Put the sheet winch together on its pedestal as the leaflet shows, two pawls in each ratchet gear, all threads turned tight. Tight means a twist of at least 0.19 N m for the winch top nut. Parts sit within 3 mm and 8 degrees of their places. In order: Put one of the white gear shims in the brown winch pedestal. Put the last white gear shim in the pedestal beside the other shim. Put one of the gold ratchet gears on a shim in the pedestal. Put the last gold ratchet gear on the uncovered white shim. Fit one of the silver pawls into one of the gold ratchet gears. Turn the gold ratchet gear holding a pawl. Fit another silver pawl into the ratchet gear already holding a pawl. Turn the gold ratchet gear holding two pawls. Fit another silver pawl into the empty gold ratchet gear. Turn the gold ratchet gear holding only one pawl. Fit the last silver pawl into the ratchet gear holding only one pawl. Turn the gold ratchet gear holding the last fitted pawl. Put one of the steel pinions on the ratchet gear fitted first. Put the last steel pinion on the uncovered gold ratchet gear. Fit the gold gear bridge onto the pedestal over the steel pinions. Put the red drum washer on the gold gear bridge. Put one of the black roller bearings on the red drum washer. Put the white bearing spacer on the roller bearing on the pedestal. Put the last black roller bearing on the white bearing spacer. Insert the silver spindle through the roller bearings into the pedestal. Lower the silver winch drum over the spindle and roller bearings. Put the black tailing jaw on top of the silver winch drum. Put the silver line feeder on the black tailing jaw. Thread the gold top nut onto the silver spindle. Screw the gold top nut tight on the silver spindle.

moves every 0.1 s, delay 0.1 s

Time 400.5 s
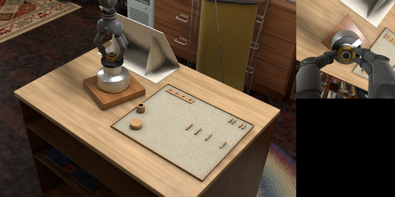C538 R459741634500600500591500459045t500466676i515533678m485534678e414625726

R502500500500549501500e499502501
R502500500500549501500
R502499500500549501500e500500500
R501500500500549501500
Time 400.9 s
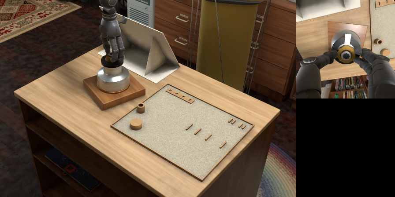C538 R459741634500600500540500409045t500466676i515533678m485534678e414626726

R501500500500549501500
R501499500500546501500e500503499
R501500500500538500500
R501500500500527500500
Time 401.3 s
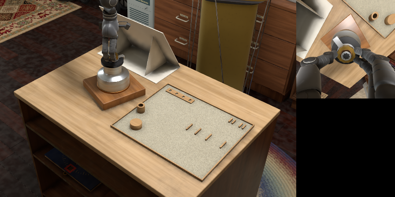C538 R459741634500600500473500404045t500466676i515533678m485534678e413627726

R501499500500514500500
hold
hold
Rt500515496m500488497
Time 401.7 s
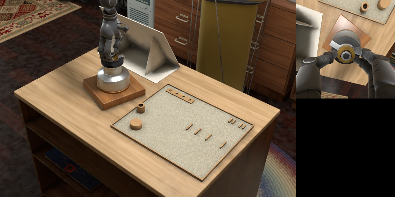C538 R459741633500600500455500411045t500465677i515533678m485534678e413628726

Rt500507499i500495499m500495499
Rt500499500i500501500m500501500
Rt500499500i500502500m500502500
R501500501t500498500i500503500m500503500
Rt500497500i500504500m500504500
Rt500494499i500506500m500506500
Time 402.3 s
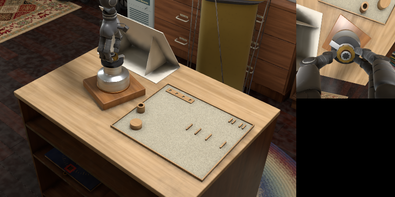C538 R459741633500600500455500411051t500462677i515535678m485536678e413628726

hold
Rt500497500
Ri500502500
hold
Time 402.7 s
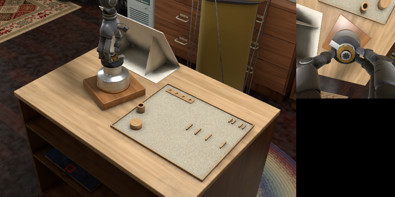C538 R459741633500600500456500410061t500457677i515541678m485541678e413628726

R501500501500492500500
R501500501500481500500e500496501
R501500501500468500500
R501499501500458500500
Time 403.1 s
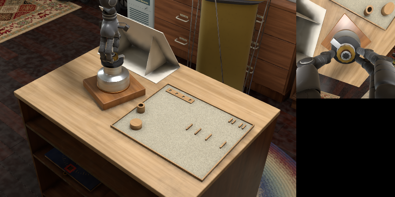C538 R459741633500600500481500402062t500457677i515541678m485541678e413627726

R501500501500453500500e500499501
R500500501500453500500
R500500501501453500500e500497500
R500500501501453500500
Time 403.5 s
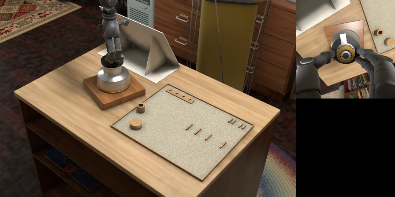C538 R459741634500600500549500413062t500457677i515541678m485541678e414626726

R501499500500453500500e500497501
R501500501500453500500
R501500501500452500500e500496501
R501500500500451500500
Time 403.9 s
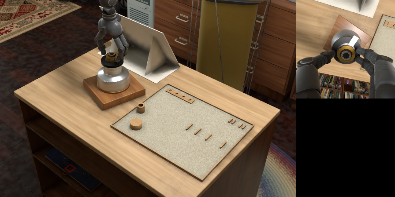C538 R459741634500600500594500466062t500457677i515541678m485541678e414625726

R501499499500451500500
R501500500500452500500e500497501
R501500500500451500500
R501500500500451500500e501497499
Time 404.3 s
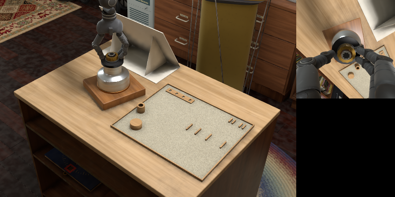C538 R458741633500600500593500538062t500457677i515541678m485541678e414623725

R501500501500451500500
R502499500500451500500e501496499
R502500500500452500500
R502500500500452500500e501496499
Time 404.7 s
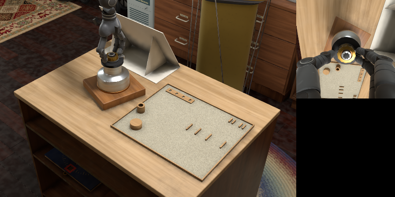C538 R459741633500600500544500590062t500457677i515541678m485541678e414622724

R502500501500451500500
R502499501500451500500
R502500501501451500500e501496498
R502500501501451500500
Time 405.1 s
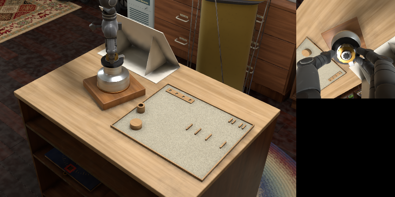C538 R459741633500600500472500596062t500457677i515541678m485541678e415620724

R502500500500451500500e501496499
R502500501500452499500
R502500502500452499500e501494501
R502500502500451500500
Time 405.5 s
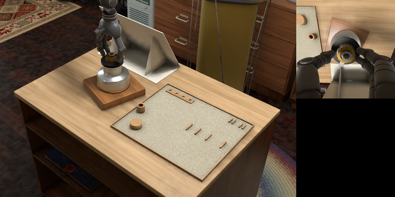C538 R459741633500600500415500553062t500457677i515541678m485541678e415618723

R502499501500453500500
R501499501500461500500
R501500501500472500500
R501500501500485500500
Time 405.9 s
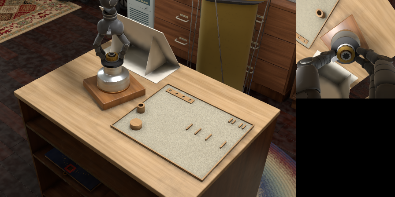C538 R459741633500600500400500498062t500457677i515541678m485541678e415617723

hold
hold
Rt500501500m500499500
Rt500509500i500491500m500491500
Rt500512500i500488500m500488500
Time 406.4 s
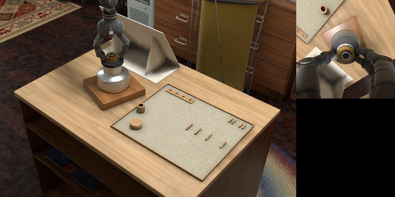C538 R459741633500600500400500494058t500459677i515540678m485539678e415617723

Rt500512500i500489500m500488500
Rt500502499i500501500m500500499
Rt500509497i500497499m500495498
Rt500517494i500490497m500489496
R501500501t500519494i500488497m500486497
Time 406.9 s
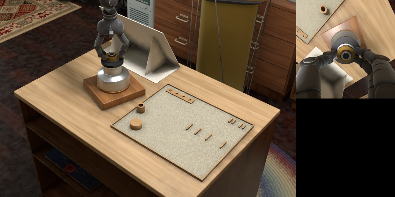C538 R459741633500600500400500494047t500464677i515533678m485534678e415617723

Rt500521494i500486497m500484497
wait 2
R501500501500507500500t500520494e500497501
R501500501500519500500
R501500500500531500500
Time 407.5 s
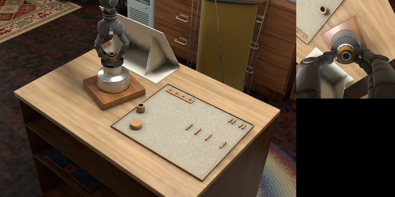C538 R459741633500600500400500501045t500465676i515532678m485533678e415617723

R501500500500541500500
R501500500500547500500e499505501
R501500500499549500500
R501500500499549501500e498504504
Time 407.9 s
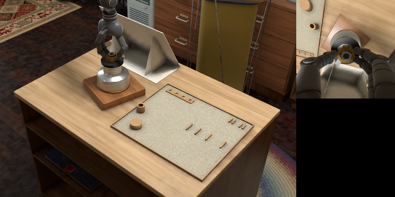C538 R459741633500600501420500559045t500465676i515532678m485534678e415619723

R500500501499549501500
R500500500500549500500e499504502
R500500501500549500500
R501500501499548501500e499503503
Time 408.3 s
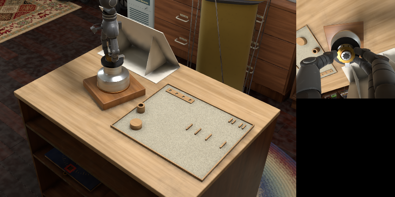C538 R459741633500600501480500598045t500466676i515533678m485534678e415621724

R501500501499548501500
R501500501499549500500
R501500501499549500500e499505503
R501500501499549501500
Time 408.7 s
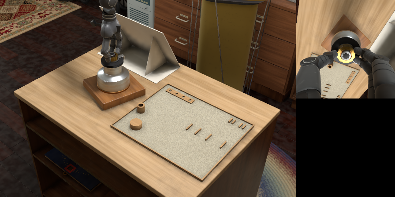C538 R459741633501600500550500586045t500466676i515533678m485534678e414622725

R501500501499548501500
R501500501499548501500e499504503
R501500501500549501500
R501500501500549501500e500502500
